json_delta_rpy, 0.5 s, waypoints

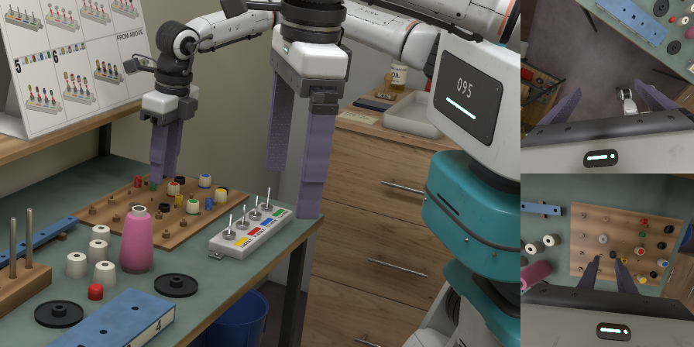R 541 -360 91, 3 -3 -100, -63 -78 0, 37. L 496 290 342, 0 0 -100, 0 -100 0, 128. Camera 775 1157 696, -25 -90 -36, -97 23 11

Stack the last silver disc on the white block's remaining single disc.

{"right": {"position": {"x": 46.8, "y": -14.6, "z": -38.5}, "rotation": {"roll": 1.7, "pitch": 1.6, "yaw": 0.1}}, "left": {"position": {"x": 0.0, "y": 0.0, "z": -0.1}, "rotation": {"roll": -0.1, "pitch": 0.1, "yaw": 0.0}}}
